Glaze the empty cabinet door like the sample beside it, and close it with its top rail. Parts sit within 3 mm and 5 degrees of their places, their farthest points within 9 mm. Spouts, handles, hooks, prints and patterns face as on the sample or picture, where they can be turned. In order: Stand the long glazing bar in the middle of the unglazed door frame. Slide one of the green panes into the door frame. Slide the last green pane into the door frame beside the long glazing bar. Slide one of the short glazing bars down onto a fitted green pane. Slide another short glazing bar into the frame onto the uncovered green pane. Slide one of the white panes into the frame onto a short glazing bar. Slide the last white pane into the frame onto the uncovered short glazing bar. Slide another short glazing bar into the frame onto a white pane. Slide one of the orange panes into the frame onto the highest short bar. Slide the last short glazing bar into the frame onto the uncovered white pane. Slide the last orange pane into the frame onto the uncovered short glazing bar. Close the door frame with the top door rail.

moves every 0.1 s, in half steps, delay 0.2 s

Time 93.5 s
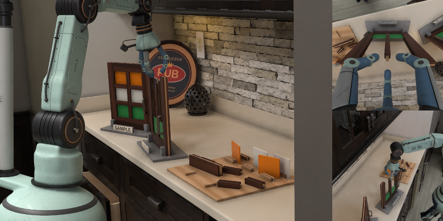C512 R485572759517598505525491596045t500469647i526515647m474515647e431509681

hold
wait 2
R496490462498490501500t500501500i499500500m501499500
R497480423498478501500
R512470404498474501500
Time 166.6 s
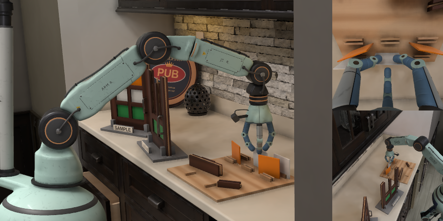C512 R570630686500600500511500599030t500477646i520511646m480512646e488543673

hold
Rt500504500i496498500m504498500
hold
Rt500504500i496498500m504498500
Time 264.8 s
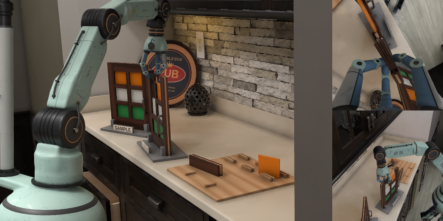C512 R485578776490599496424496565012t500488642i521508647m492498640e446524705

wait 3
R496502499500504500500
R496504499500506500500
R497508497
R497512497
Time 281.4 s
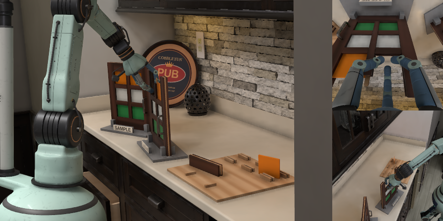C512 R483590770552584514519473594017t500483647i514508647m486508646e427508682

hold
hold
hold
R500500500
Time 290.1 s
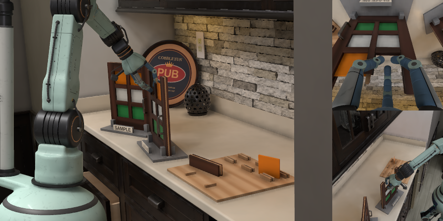C512 R478588769553584514518472594019t500482647i515509646m485509647e426507680

R488510401493492511500
R508516397493492511500
R524520399493492511500
R537524402493490511500
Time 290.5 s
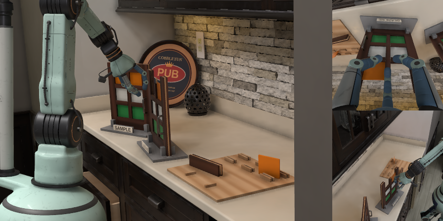C512 R470589752548587515514476596029t500477647i519511647m480511647e421504664

R546524408493490511500
R553524414494492509500
R560526418494492509500
R566526421494492509500
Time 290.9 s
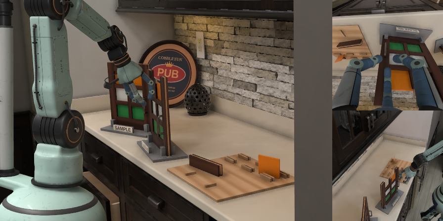C512 R477594730540591514509481598029t500477647i519511647m480511647e414503651

R569526424492490508500
R575526427492490508500
R578528430494490509500
R579528434494490509500
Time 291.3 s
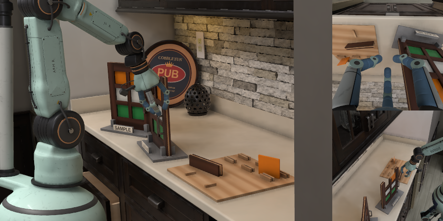C512 R491600713532594513503485599029t500477647i519511647m480511647e410503655

R580528437492490508500
R584528438492490508500
R586528440492492508500
R589528443494492509500
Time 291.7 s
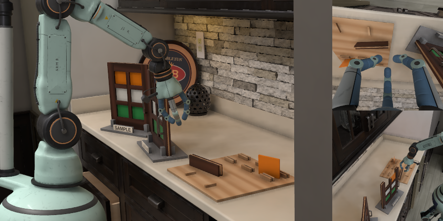C512 R508606698524596511497489599029t500477647i520511647m480511647e421504664

R589528445494490509500
R590526449494490509500
R591526451494490509500
R593526452494490509500
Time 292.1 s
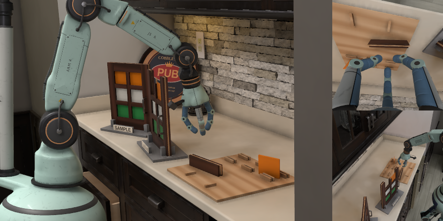C512 R526612685517598509491493599029t500477647i520511647m480511647e441508668

R595524454494490507500
R596522459494492507500
R595522463492492506500
R594522466494492507500
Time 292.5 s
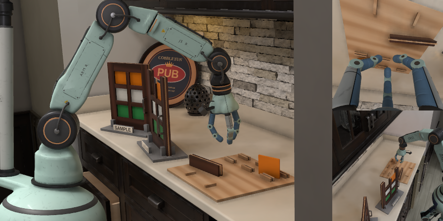C512 R547617674509599506483496599029t500477647i520511647m480511647e463518667

R586518473494492507500
R571512479495494505500
R554508488497494503500
R530504493
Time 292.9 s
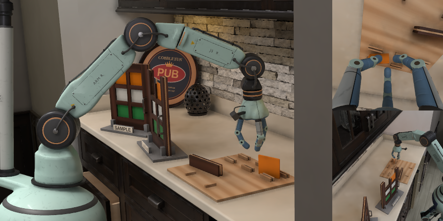C512 R566621666502600501477499597029t500477647i520511647m480511647e482533664

hold
hold
hold
hold
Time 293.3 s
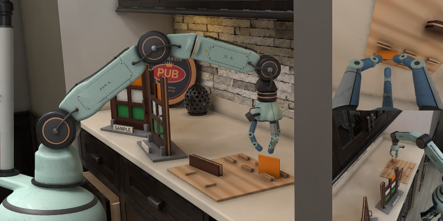C512 R574623664500600500475500597029t500477647i520511647m480511647e489541663

hold
hold
R503514503
R505526503
R505532503
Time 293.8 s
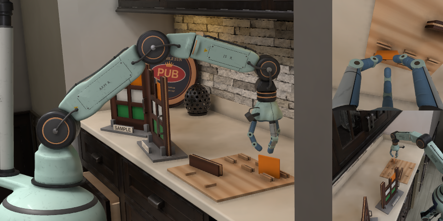C512 R573622664500600500475500597029t500477647i520511647m480511647e489541663

R501530502
R500530502
R500528500
R500518500
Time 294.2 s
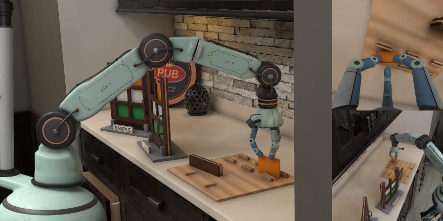C512 R574629665500600500475500597029t500477647i520511647m480511647e490543663

hold
hold
Rt500506500i496498500m504497500
hold
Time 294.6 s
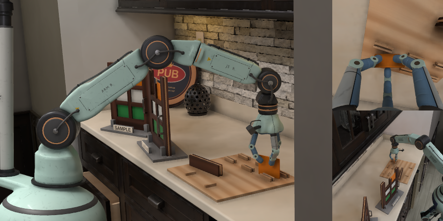C512 R574633665500600500475500597029t500477647i520511647m480511647e491545663

Rt500506500i496498500m504497500
Rt500506500i496497500m505498500
Rt500506500i496497500m505498500
Rt500506500i496497500m505498500
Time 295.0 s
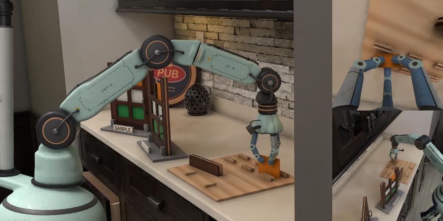C512 R574633665500600500475500597019t500483647i516509647m484509647e491545663

Rt500506500i495498500m505497500
Rt500506500i495498500m505497500
Ri495497500m503498500
Rt500500499i495497500m500499499
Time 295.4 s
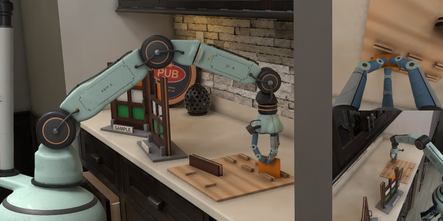C512 R574632665500600500475500597007t500491647i511506647m489507647e491545663

Ri494497500
Rt500505498i496499498m506496497
Rt500508497i495498496m508495496
Rm508496497
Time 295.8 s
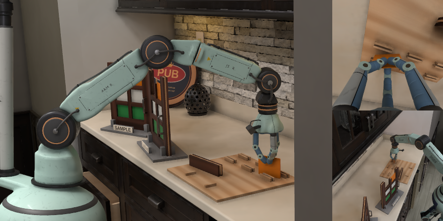C512 R574632665500600500475500597004t500491647i507503648m488506647e491545663

hold
Rt500505498m507495497
hold
R500498500
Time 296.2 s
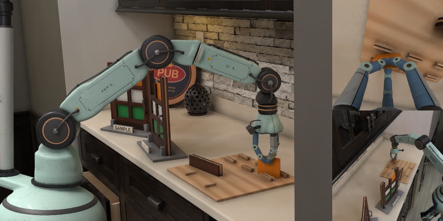C512 R574633665500600500475500597002t500494647i507504647m490507648e491545663

R500486500
R500472500
R500466498
R500468498
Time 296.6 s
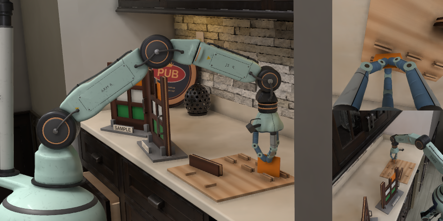C512 R574630665500600500475500597002t500494647i508504647m490507648e491544663

R500480500
hold
hold
hold
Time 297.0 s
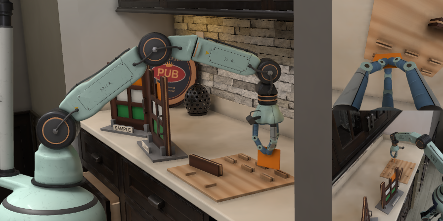C512 R574625665500600500475500597002t500494647i507504647m490507648e490542663

Rm507494496
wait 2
R466478515500506500500
R434454530500510500500
R418438543500512498500
R419440549500512500500
R426442553500512500500
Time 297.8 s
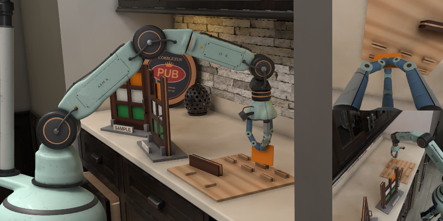C512 R568620668500600500479500598002t500494647i507504647m490507648e483535665

R429442557500510502500
R432440562501510502500
R434440565502512500500
R437442566500512500500
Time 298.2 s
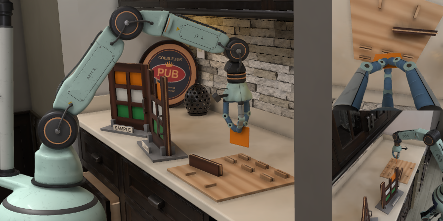C512 R551608679502600500487500599002t500494647i507504647m490507648e467521669

R439444568500510502500
R440444570501510502500
R442444571502512500500
R444444573500512500500
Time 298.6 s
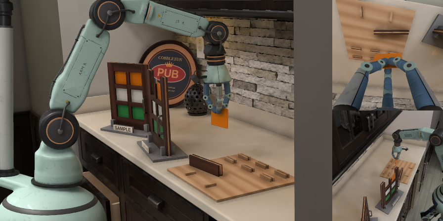C512 R537595694502600500496500600002t500494647i507504647m490507648e454514673

R445446576500512500500
R445448576502510500500
R445448576502510500500
R447448578502512500500
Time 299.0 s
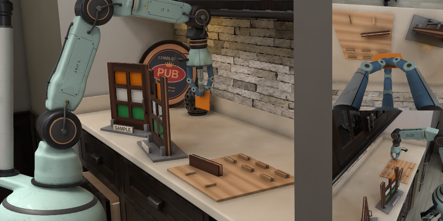C512 R524583710503600500505500600002t500494647i507504647m490507648e444510674

R446450580502512500500
R446452582502510500500
R448452582500510500500
R448456582500512500500
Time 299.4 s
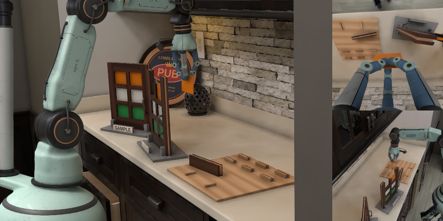C512 R513571727503600501513499599002t500494647i507504647m490507648e439509677

R448460584502512500500
R447460586502510500500m507493496
R447466586502510500500
R446472584502510500500
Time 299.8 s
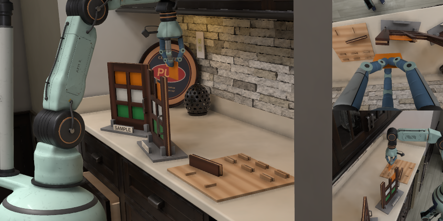C512 R501561745504600501522498598002t500494647i507504647m490507648e439511682

R446482580502510500500
R454494567500510500500
R463502551500506500500
R479502528502504500500
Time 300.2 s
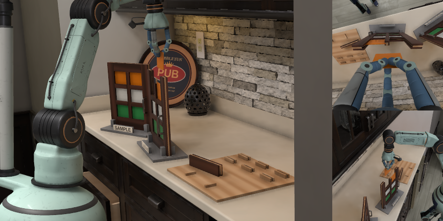C512 R489555763504600501529498596002t500494647i507504647m490506648e440515693

hold
hold
hold
hold
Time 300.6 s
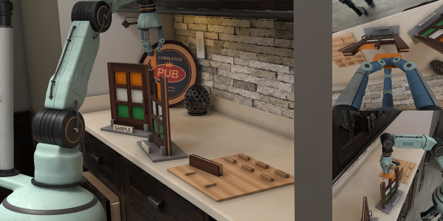C512 R484555770504600501533498594002t500494647i507504647m490506648e440517697

hold
R500500500
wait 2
R496512501498500500500
R494520501496500499500
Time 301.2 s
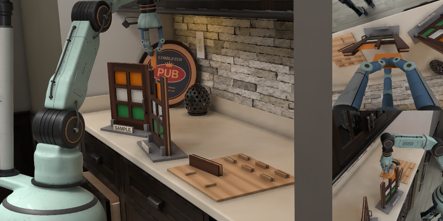C512 R484555770504600501533497594002t500494647i507504647m490506648e440517697

R496516501
hold
hold
hold
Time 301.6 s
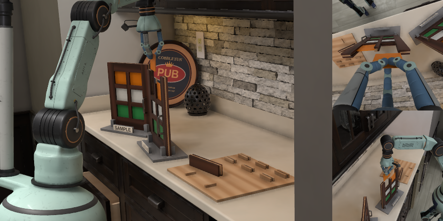C512 R483558770504600500533499594002t500494647i507504647m490506648e439517697

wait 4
R500504500
R500510500
R500518500
R500524502
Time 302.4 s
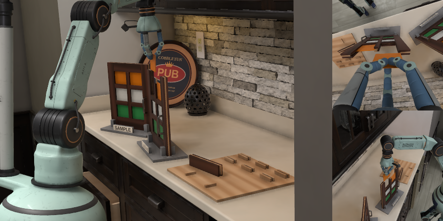C512 R483559770504600500533499594002t500494647i507504647m490506648e439517697

R500530502
R500532502
R498530500
R498518500
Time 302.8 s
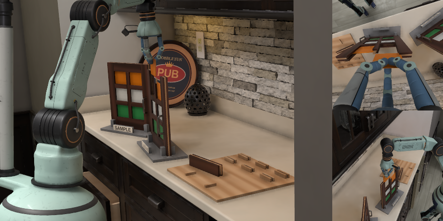C512 R483564771504600500533499594002t500494647i507504647m490506648e439516696

hold
hold
hold
hold
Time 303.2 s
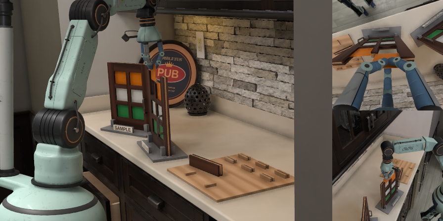C512 R483568771504600500533499594002t500494647i507504647m490506648e438516696

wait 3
R500502500
R500506500
R500510500
R500514500
R500516500
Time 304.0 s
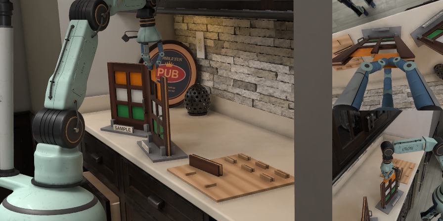C512 R483569771504600500533499594002t500494647i507504647m490506648e438516696

R500510500
hold
hold
hold
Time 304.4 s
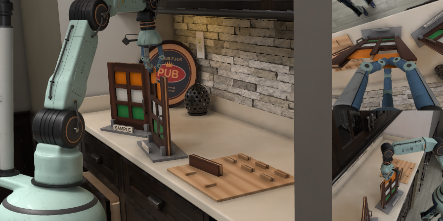C512 R483571771504600500533499594002t500493647i507504647m490506648e438516695

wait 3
R502522500499496496500
R502542500500492492500
R499548498504494482500
R495546497507498477500
R495536497506498483500
